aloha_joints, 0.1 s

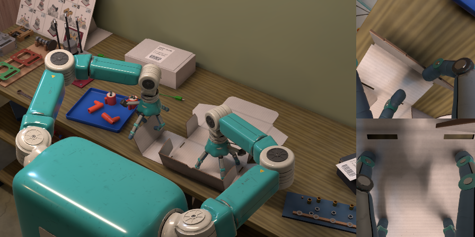R joints 90 34 -78 85 91 -84 -68, 495 -80 13, 0 0 -100, -73 69 0, 126, tips 0 -73 123, 73 0 123, 0 73 123, -73 0 123. L joints 97 53 -85 97 99 -85 -32, 486 193 72, 0 7 -100, 9 99 7, 35, tips 0 20 108, 96 0 108, 0 -28 111, -96 0 109. Torso joints 325. Base. Camera -624 -695 1296, 63 43 -64, 56 -83 -1
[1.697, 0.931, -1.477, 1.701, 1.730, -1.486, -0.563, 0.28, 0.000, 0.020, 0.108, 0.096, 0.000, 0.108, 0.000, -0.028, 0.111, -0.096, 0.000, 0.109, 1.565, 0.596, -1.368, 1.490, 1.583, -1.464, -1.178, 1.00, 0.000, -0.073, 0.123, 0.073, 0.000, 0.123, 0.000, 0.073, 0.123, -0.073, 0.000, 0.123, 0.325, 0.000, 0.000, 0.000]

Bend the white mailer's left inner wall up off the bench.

[1.651, 1.033, -1.442, 1.738, 1.754, -1.434, -0.634, 0.33, 0.000, 0.026, 0.112, 0.096, 0.000, 0.108, 0.000, -0.028, 0.111, -0.096, 0.000, 0.109, 1.540, 0.585, -1.385, 1.483, 1.566, -1.442, -1.183, 0.93, 0.000, -0.068, 0.125, 0.066, 0.000, 0.126, 0.000, 0.065, 0.126, -0.069, 0.000, 0.124, 0.327, 0.000, 0.000, -0.001]
